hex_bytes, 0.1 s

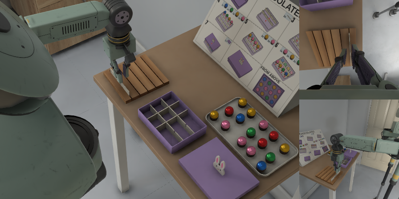R -90 982 934, 1 100 -1, -88 0 -47, 14. Base. Camera 1054, 0 76 64, 100 0 0

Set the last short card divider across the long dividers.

7D681182180D7F37CBE21800800800
